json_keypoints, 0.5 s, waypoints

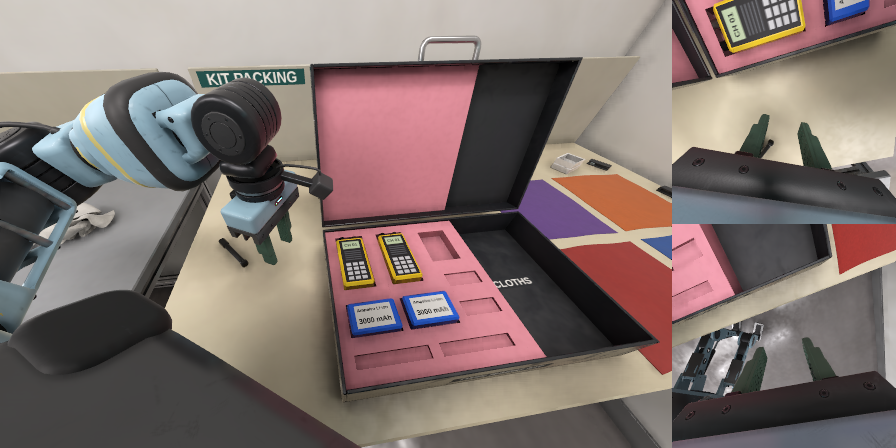R 381 -306 161, 0 0 -100, 42 -91 0, 50. L 393 230 128, 1 -1 -100, -100 -7 -1, 41. Base. Head 25 44. Camera 209 35 426, 65 30 -70, 42 -91 0
{"right": {"points": [380.1, -305.6, 280.7, 365.8, -273.7, 160.7, 395.5, -337.3, 160.8]}, "left": {"points": [392.3, 230.4, 248.1, 362.8, 227.4, 127.9, 423.7, 231.8, 128.3]}, "base": [0.0, 0.0, 0.000], "head": [0.434, 0.777]}

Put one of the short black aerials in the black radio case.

{"right": {"points": [380.2, -305.7, 280.8, 365.9, -273.9, 160.7, 395.6, -337.5, 160.9]}, "left": {"points": [403.4, 383.7, 206.4, 378.4, 390.8, 86.3, 429.4, 376.1, 86.5]}}
